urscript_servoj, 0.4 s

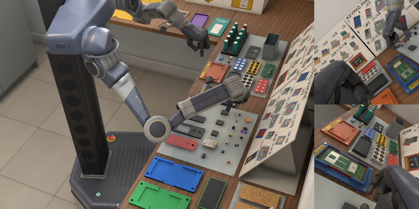R joints 34 56 -62 73 78 -79 -40, 533 -101 794, -13 6 -99, 38 93 0, 8, tips 18 29 107, 18 62 108, 6 43 74, -10 40 66, -21 39 59. L joints 73 46 -92 135 30 -70 26, 412 118 882, 27 -13 -95, -86 41 -30, 0, tips 21 -44 81, 18 -48 125, 6 -44 74, -10 -40 66, -22 -38 59. Torso joints 479. Base. Camera 439 -1351 1992, -11 72 -69, 99 10 -6
servoj([0.5933, 0.9716, -1.0740, 1.2665, 1.3615, -1.3701, -0.6968]) # right
rq_move(233) # right
set_thumb([0.018, 0.029, 0.107]) # right
set_index([0.018, 0.062, 0.108]) # right
set_middle([0.006, 0.043, 0.074]) # right
set_ring([-0.010, 0.040, 0.066]) # right
set_little([-0.021, 0.039, 0.059]) # right
servoj([1.2747, 0.7957, -1.5970, 2.3647, 0.5308, -1.2174, 0.4501]) # left
rq_move(255) # left
set_thumb([0.021, -0.044, 0.081]) # left
set_index([0.018, -0.048, 0.125]) # left
set_middle([0.006, -0.044, 0.074]) # left
set_ring([-0.010, -0.040, 0.066]) # left
set_little([-0.022, -0.038, 0.059]) # left
set_torso([0.479])
set_base([0.000, 0.000, 0.0000])

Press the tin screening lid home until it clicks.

servoj([0.7024, 1.0164, -1.0323, 1.1430, 1.4295, -1.4433, -0.8708]) # right
rq_move(244) # right
set_thumb([0.018, 0.033, 0.105]) # right
set_index([0.018, 0.059, 0.107]) # right
set_ring([-0.010, 0.040, 0.065]) # right
set_little([-0.021, 0.040, 0.059]) # right
servoj([1.2507, 0.7247, -1.6621, 2.3203, 0.3954, -1.1444, 0.4636]) # left
set_thumb([0.021, -0.045, 0.081]) # left
set_index([0.017, -0.047, 0.125]) # left
set_middle([0.006, -0.043, 0.074]) # left
set_ring([-0.010, -0.040, 0.067]) # left
